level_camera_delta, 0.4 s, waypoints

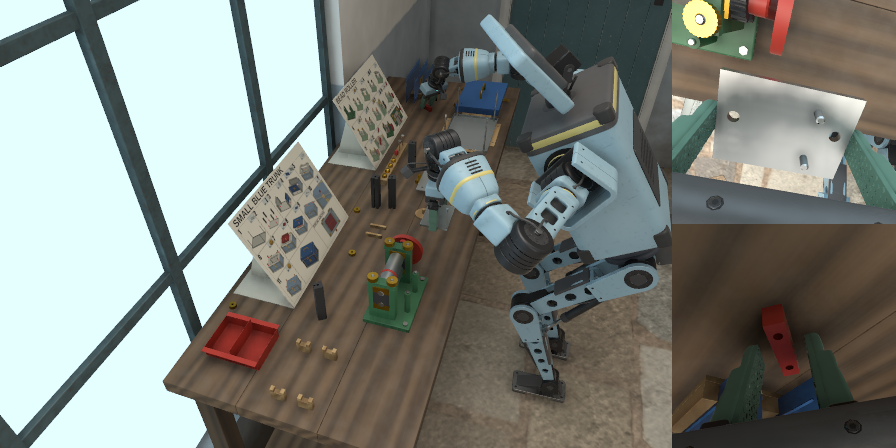R 315 1060 2122, -20 91 35, -87 0 -49, 34. L 208 883 1126, 0 100 0, 38 0 93, 99. Base. Camera 1083, -4 62 78, 100 7 0

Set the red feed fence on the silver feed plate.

R501503500500500500466 L500499500500500500488 B500500500
